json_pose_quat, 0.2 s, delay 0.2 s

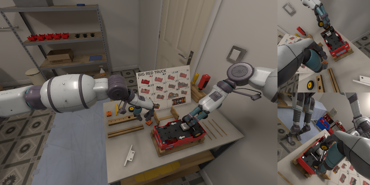R 555 -297 195, 15 11 -98, -53 85 2, 112, tips 21 -6 153, 34 126 154, 9 125 155. L 568 -17 155, 0 0 -100, -30 95 0, 13, tips 21 -41 153, 34 -75 154, 9 -75 154. Base. Camera 195 2 662, 76 2 -66, 2 -100 0
{"right": {"position": [0.555, -0.297, 0.195], "rotation": [0.087, -0.273, 0.958, 0.035], "gripper": 0.112, "thumb": [0.021, -0.006, 0.153], "index": [0.034, 0.126, 0.154], "middle": [0.009, 0.125, 0.155]}, "left": {"position": [0.568, -0.017, 0.155], "rotation": [0.000, 0.154, -0.988, -0.002], "gripper": 0.013, "thumb": [0.021, -0.041, 0.153], "index": [0.034, -0.075, 0.154], "middle": [0.009, -0.075, 0.154]}, "base": [0.000, 0.000, 0.000]}

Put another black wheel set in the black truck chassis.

{"right": {"position": [0.539, -0.233, 0.204], "rotation": [0.071, -0.521, 0.848, 0.056], "gripper": 0.096, "thumb": [0.023, 0.020, 0.156], "index": [0.033, 0.111, 0.157], "middle": [0.009, 0.113, 0.155]}, "left": {"position": [0.569, -0.017, 0.157], "rotation": [-0.001, 0.154, -0.988, -0.001]}}
